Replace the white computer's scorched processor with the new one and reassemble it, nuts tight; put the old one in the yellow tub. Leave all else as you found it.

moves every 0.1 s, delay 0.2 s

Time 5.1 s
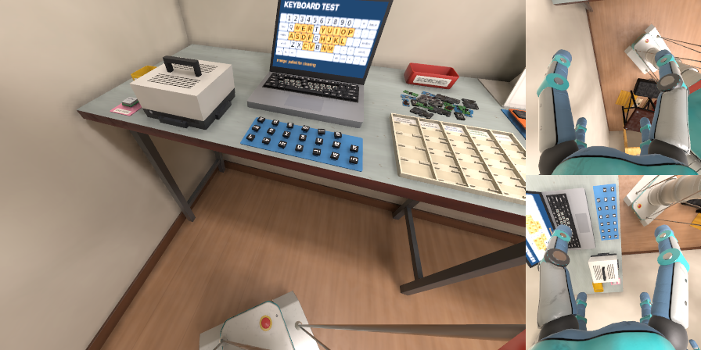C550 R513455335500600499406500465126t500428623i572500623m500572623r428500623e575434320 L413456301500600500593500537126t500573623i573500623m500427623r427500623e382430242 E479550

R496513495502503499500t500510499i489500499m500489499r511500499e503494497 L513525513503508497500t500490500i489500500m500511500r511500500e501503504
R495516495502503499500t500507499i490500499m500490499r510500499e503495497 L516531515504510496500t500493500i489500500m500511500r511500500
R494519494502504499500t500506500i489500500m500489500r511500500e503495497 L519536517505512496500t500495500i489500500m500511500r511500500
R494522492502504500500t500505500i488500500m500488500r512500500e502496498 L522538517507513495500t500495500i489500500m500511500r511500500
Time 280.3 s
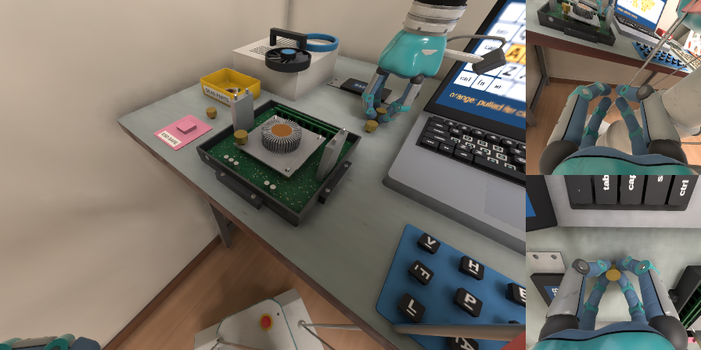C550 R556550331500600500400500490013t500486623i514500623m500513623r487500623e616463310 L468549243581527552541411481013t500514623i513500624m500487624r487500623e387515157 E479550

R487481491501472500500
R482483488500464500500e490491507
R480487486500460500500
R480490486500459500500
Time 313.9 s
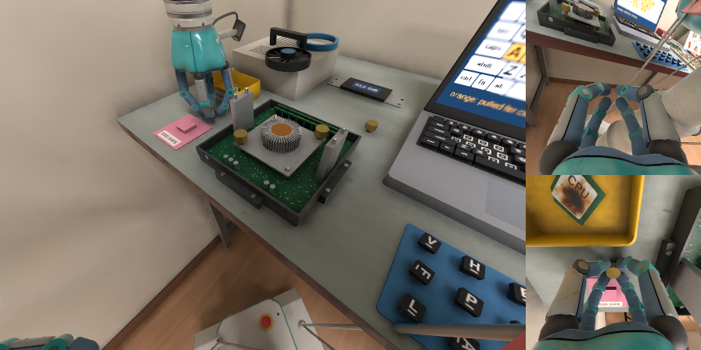C550 R476550333500600500508500400015t500486624i514500624m500514625r486500625e544475323 L468549243581527552541411481013t500514623i513500624m500487624r487500623e387515157 E479550

Ri484500491m500484491
R500493499t500510495r516500491
R500486499
R500478500
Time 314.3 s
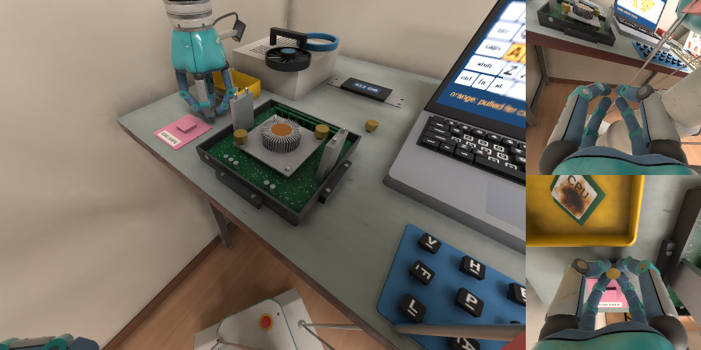C550 R476550333500600500508500400013t500486622i513500622m500513623r487500623e544475323 L468549243581527552541411481013t500514623i513500624m500487624r487500623e387515157 E479550

R501473499501498500500
R504468495500495500500e507480504
R508467490500492500500e511478504
R515470481500489500500e519480505
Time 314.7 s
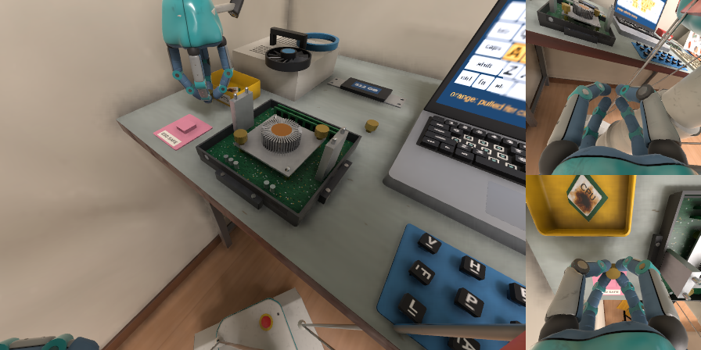C550 R476540333500600500510500401013t500486622i513500622m500513623r487500623e545470324 L468548243581527552541411481013t500514623i513500624m500487624r487500623e387515157 E479550

R521475473500486500500e523482505 Le502500499
R526482468500484500500
R526486467500483500500
R527492467499482499500
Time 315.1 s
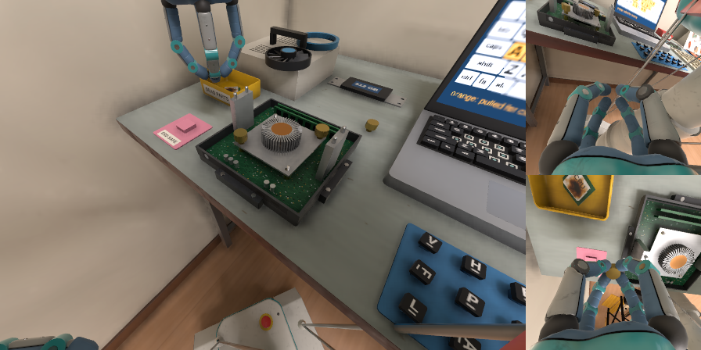C550 R483528324500600500528501404013t500486622i513500622m500513623r487500623e553462326 L468549243581527552541411481013t500514623i513500624m500487624r487500623e387515157 E479550

R526491468499482499500
R527491467500482500500
R527492466500482500500
R527497466500484500500e512494499
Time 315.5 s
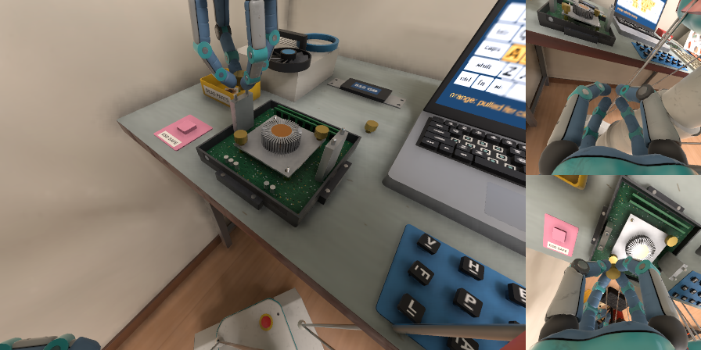C550 R495525309500600500553500415013t500486622i513500622m500513623r487500623e562458327 L468549243581527552541411481013t500514623i513500624m500487624r487500623e387515157 E479550

R525503469500486500500
R519512476499488500500
R512521485499491499500
R505524493500495499500
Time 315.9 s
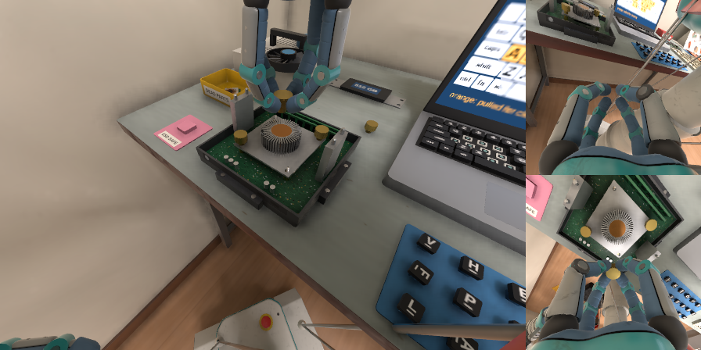C550 R506525295499600501571501430013t500486622i513500622m500513623r487500623e569456327 L468549243581527552541411481013t500514623i513500624m500487624r487500623e387515157 E479550

R501523497500498500500
R500518499
R501512499
R500505500
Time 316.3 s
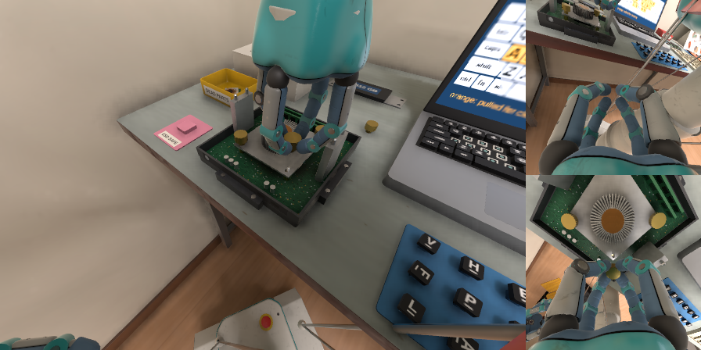C550 R508535292500600500576500435013t500486622i513500622m500513623r487500623e569463327 L468549243581527552541411481013t500514623i513500624m500487624r487500623e387515157 E479550

R500501500
hold
hold
hold
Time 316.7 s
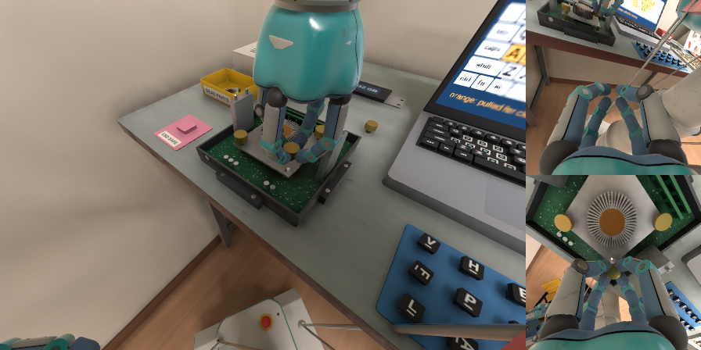C550 R508538292500600500576500435013t500486622i513500622m500513623r487500623e568465327 L468549243581527552541411481013t500514623i513500624m500487624r487500623e387515157 E479550

Re494484500
Re488468499
Re484464497
Re483466495
Re484467494
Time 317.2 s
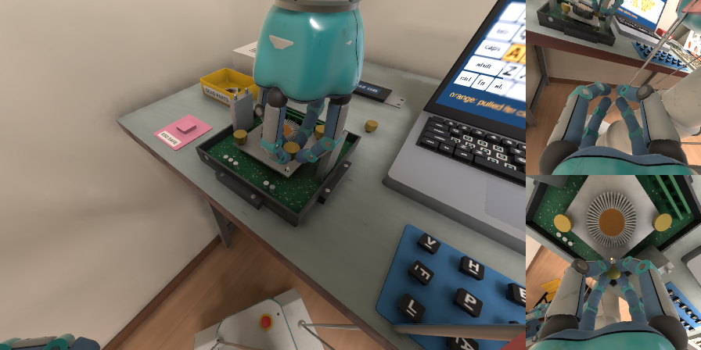C550 R508538292500600500576500435013t500486622i513500622m500513623r487500623e566459327 L468549243581527552541411481013t500514623i513500624m500487624r487500623e387515157 E479550

R501499500e483468492
Re481468490
Re479469488
R501499500500500499500e481475488
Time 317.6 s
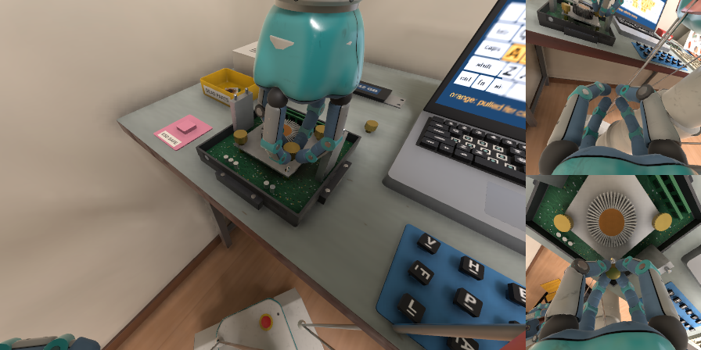C550 R508538293500600500576500435013t500486622i513500622m500513623r487500623e559444324 L468549243581527552541411481013t500514623i513500624m500487624r487500623e387515157 E479550

Re489487493
hold
hold
hold
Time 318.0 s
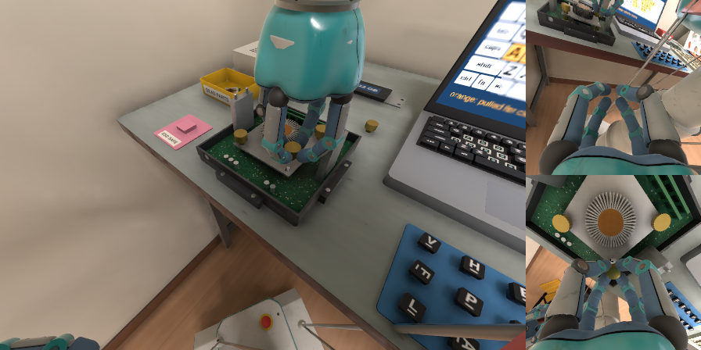C550 R508538293500600500576500435013t500486622i513500622m500513623r487500623e552433320 L468549243581527552541411481013t500514623i513500624m500487624r487500623e387515157 E479550

hold
R499501499
R499504500
R499506500
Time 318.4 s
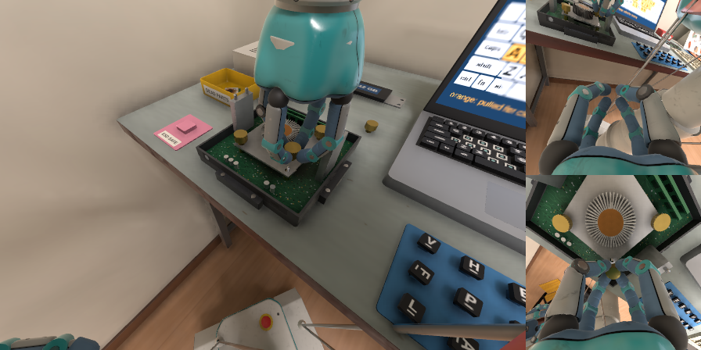C550 R508538293500600500576500435013t500486622i513500622m500513623r487500623e551433320 L468549243581527552541411481013t500514623i513500624m500487624r487500623e387515157 E479550

R500506499
R501506499
R500505500
R500502500
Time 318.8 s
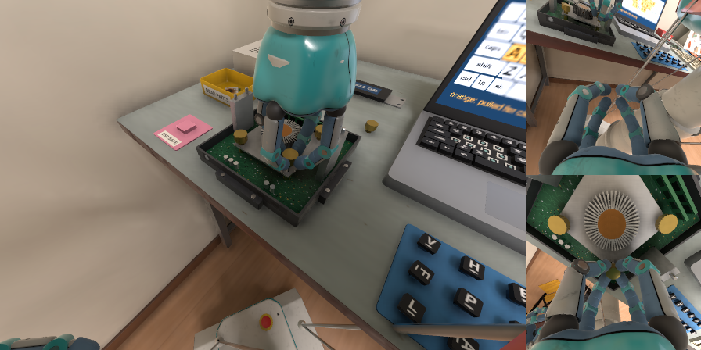C550 R508541292500600500576500435013t500486622i513500622m500513623r487500623e550436321 L468549243581527552541411481013t500514623i513500624m500487624r487500623e387515157 E479550

hold
hold
R500500500
Ri485499492m501485492r516499491
Ri485499492m501485492r516499491
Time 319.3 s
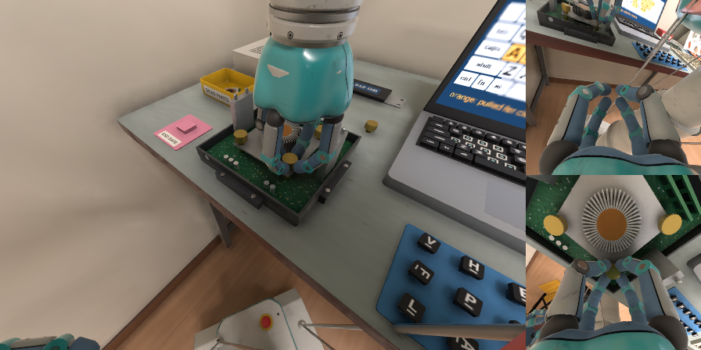C550 R508542292500600500576500435013t500486622i513500622m500513623r487500623e550437321 L468549243581527552541411481013t500514623i513500624m500487624r487500623e387515157 E479550

Ri485499492m501485492r516499491
Ri485499492m501485492r516499491
Ri485499492m501485492r516499491
R500499501i485499492m501485492r516499491
Ri485499492m501485492r516499491
R500500501i485499492m501484491r516499491
Ri485499492m501484491r516499491
Ri485499492m501484491r516499491
Ri485499492m501484492r516499491
Ri485499492m501484492r516499491
Rt500507497i488499494m501488494r512499494
Rt500502499i496500498m500496498r504500498
R501499501t500499500i501500500m500501500r499500500
Rt500498500i502500500m500502500r498500500
R500499500t500497500i503500500m500503500r497500500
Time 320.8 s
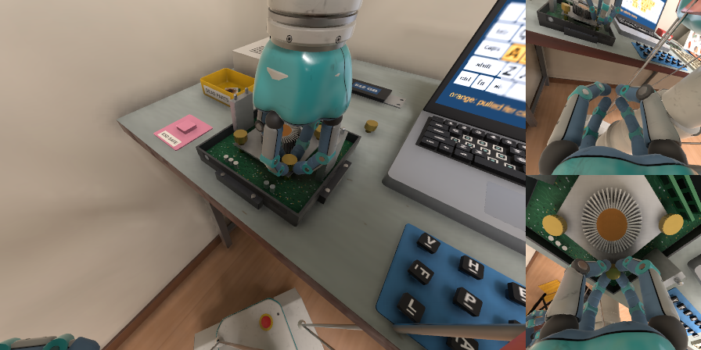C550 R508543293500600500576500435014t500486622i513500623m500514623r486500623e549437321 L468549243581527552541411481013t500514623i513500624m500487624r487500623e387515157 E479550

Rt500497500i503500500
Rt500498500
R500495499i502500500m500502500r498500500
R501491499t500499500i502500500m500502500r498500500
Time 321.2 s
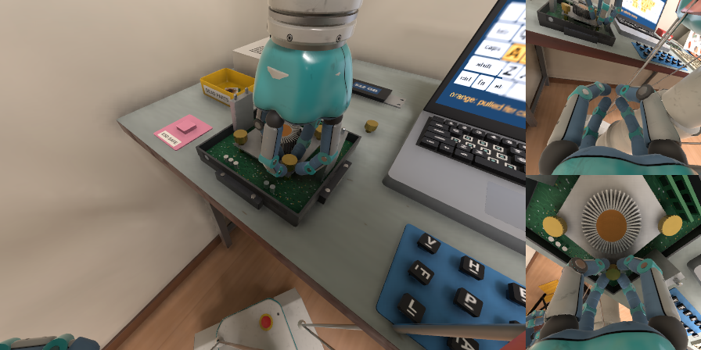C550 R508542293500600500576500435020t500483622i516500623m500517623r483500623e550437321 L468549243581527552541411481013t500514623i513500624m500487624r487500623e387515157 E479550

R501486500m500502500
R500483500t500498501
R500485499i501500501
R500488499
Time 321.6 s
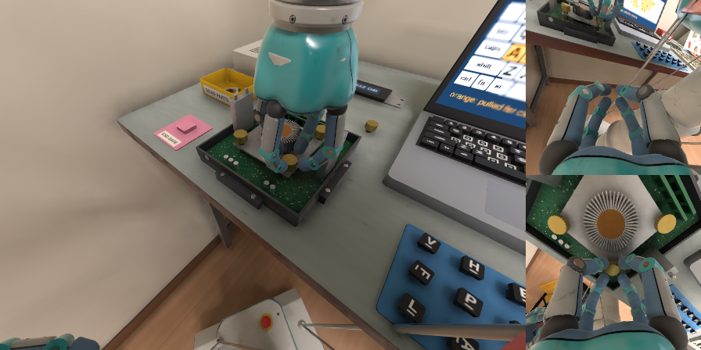C550 R508539293500600500576500435023t500482622i518500623m500519623r481500623e551435320 L468549243581527552541411481013t500514623i513500624m500487624r487500623e387515157 E479550

R500493499
hold
hold
R500500500500481500500t500505500i495500500m500496500r505500500
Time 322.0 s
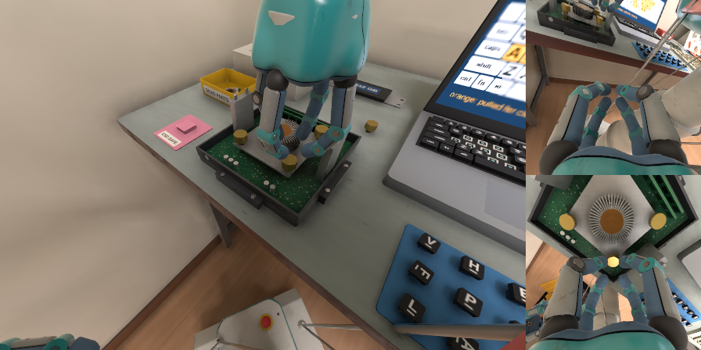C550 R508534293500600500576500435025t500480623i519500624m500519623r481500623e553431319 L468549243581527552541411481013t500514623i513500624m500487624r487500623e387515157 E479550

R500501500500462500500i494500500m500495500e498500500
R500501500500455500500t500506500i494500500m500495500r505500500
R500501500500455500500t500506500i494500500m500495500r506500500
R501502499500454500500t500505500i494500500m500495500r506500500e497499499
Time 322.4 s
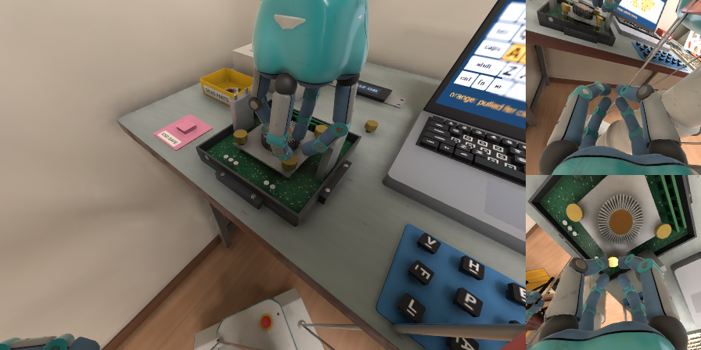C550 R508535293500600500591500459019t500484623i517500624m500517623r483500623e552431319 L468549243581527552541411481013t500514623i513500624m500487624r487500623e387515157 E479550

R501502499500458500500t500506500i493500500m500495500r506500500
R500502499500474500500t500506499i493500499m500494499r506500499
R500502500t500506500i493500499m500494500r506500500
R500502500500498500500t500505500m500495500r506500500
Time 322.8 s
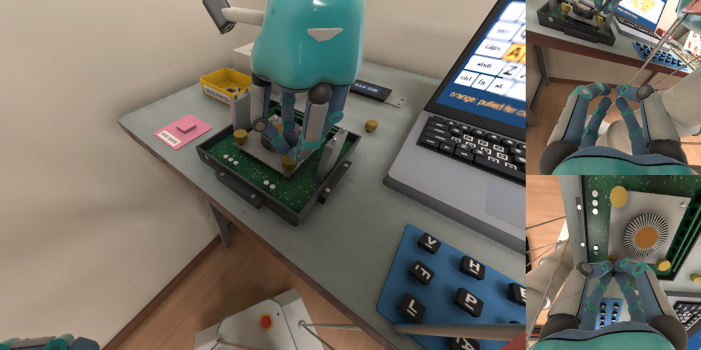C550 R508536292500600500597500524008t500490624i510500624m500512624r490500624e551431319 L468549243581527552541411481013t500514623i513500624m500487624r487500623e387515157 E479550

R500501500m500494499r506500499
R500501499t500506497i491500496m500493497r508500496
R500501499t500507496i490500495m500492496r509500495
R500501500
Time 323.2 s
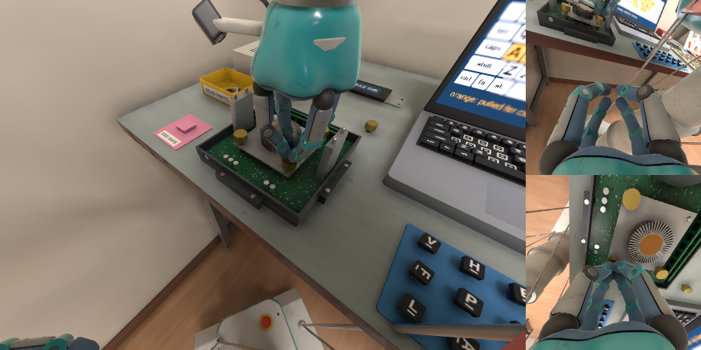C550 R508537293500600500595500533001t500493625i508500625m500508625r492500625e551432319 L468549243581527552541411481013t500514623i513500624m500487624r487500623e387515157 E479550

R500501500i490500495m500492496r509500495
R501505499
R501508499500504500500i491500495
R501507499500525500500r508500496
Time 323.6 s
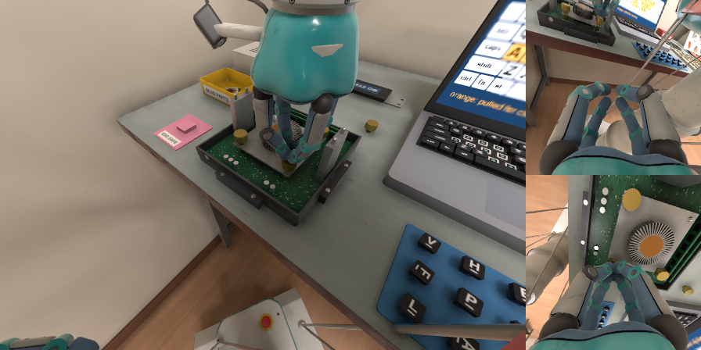C550 R508538293500600500595500532000t500494624i507500625m500507624r493500625e550433320 L468549243581527552541411481013t500514623i513500624m500487624r487500623e387515157 E479550

R500507499500548500500
R500507499499558500500t500507497i491500496r509500496e500512504
R500507499499560500500
R500507500500560500500
